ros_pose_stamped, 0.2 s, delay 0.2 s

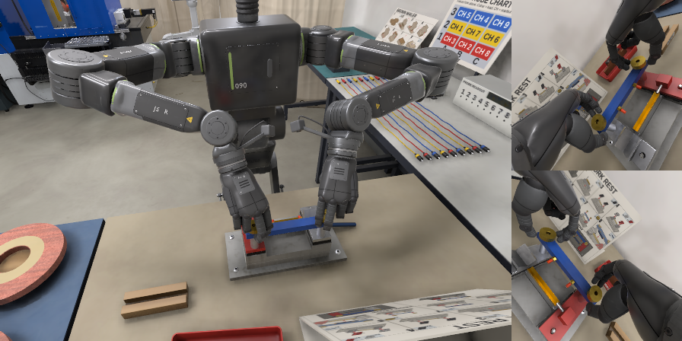R 499 -76 158, -1 -1 -100, 94 33 -1, 37, tips 14 21 124, 24 72 125, 7 73 125, -10 41 65, -21 40 59. L 498 85 158, -1 0 -100, -90 43 1, 37, tips 15 -21 124, 24 -73 125, 6 -73 125, -10 -40 66, -21 -39 59. Base. Camera 895 -127 638, -77 11 -63, 17 98 -3
right_pose: {position: {x: 0.4992, y: -0.0761, z: 0.1583}, orientation: {x: 0.578, y: 0.816, z: -0.006, w: 0.000}}
right_gripper: {position: 0.0372}
right_thumb: {thumb_x: 0.0144, thumb_y: 0.0207, thumb_z: 0.1241}
right_index: {index_x: 0.0238, index_y: 0.0725, index_z: 0.1249}
right_middle: {middle_x: 0.0067, middle_y: 0.0732, middle_z: 0.1248}
right_ring: {ring_x: -0.0102, ring_y: 0.0405, ring_z: 0.0653}
right_little: {little_x: -0.0213, little_y: 0.0396, little_z: 0.0589}
left_pose: {position: {x: 0.4976, y: 0.0850, z: 0.1577}, orientation: {x: 0.536, y: -0.844, z: -0.003, w: 0.004}}
left_gripper: {position: 0.0372}
left_thumb: {thumb_x: 0.0150, thumb_y: -0.0206, thumb_z: 0.1241}
left_index: {index_x: 0.0239, index_y: -0.0728, index_z: 0.1251}
left_middle: {middle_x: 0.0062, middle_y: -0.0728, middle_z: 0.1252}
left_ring: {ring_x: -0.0097, ring_y: -0.0402, ring_z: 0.0658}
left_little: {little_x: -0.0210, little_y: -0.0393, little_z: 0.0593}
base: {forward: 0.0000, left: 0.0000, turn_left: 0.000}

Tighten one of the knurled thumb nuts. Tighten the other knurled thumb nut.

right_pose: {position: {x: 0.5002, y: -0.0773, z: 0.1593}, orientation: {x: 0.364, y: 0.931, z: 0.000, w: -0.003}}
right_gripper: {position: 0.0299}
right_thumb: {thumb_x: 0.0154, thumb_y: 0.0247, thumb_z: 0.1240}
right_index: {index_x: 0.0238, index_y: 0.0685, index_z: 0.1249}
right_middle: {middle_x: 0.0067, middle_y: 0.0692, middle_z: 0.1248}
right_ring: {ring_x: -0.0102, ring_y: 0.0406, ring_z: 0.0662}
right_little: {little_x: -0.0212, little_y: 0.0392, little_z: 0.0594}
left_pose: {position: {x: 0.4988, y: 0.0836, z: 0.1587}, orientation: {x: 0.728, y: -0.686, z: -0.002, w: -0.002}}
left_gripper: {position: 0.0295}
left_thumb: {thumb_x: 0.0150, thumb_y: -0.0246, thumb_z: 0.1240}
left_index: {index_x: 0.0239, index_y: -0.0688, index_z: 0.1251}
left_middle: {middle_x: 0.0063, middle_y: -0.0679, middle_z: 0.1252}
left_ring: {ring_x: -0.0097, ring_y: -0.0401, ring_z: 0.0660}
left_little: {little_x: -0.0215, little_y: -0.0393, little_z: 0.0587}
